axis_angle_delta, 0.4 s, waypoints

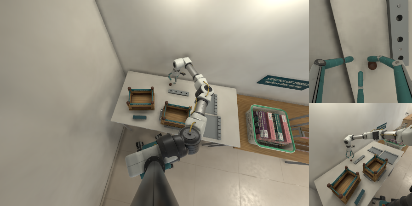R 642 -464 46, 7 -4 -100, -32 95 -6, 45, tips 0 -29 199, 25 14 200, -25 15 199. Base. Camera 34 -31 1134, 36 -12 -92, -34 -94 0

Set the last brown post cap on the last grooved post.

position: -1.6 3.7 -0.8; rotation: 0.51 0.86 0.02 4.3; gripper: 4.6; thumb: 0.0 0.0 0.0; index: 0.0 0.0 0.0; middle: 0.0 0.0 0.0
base: 0.0 0.0 0.0
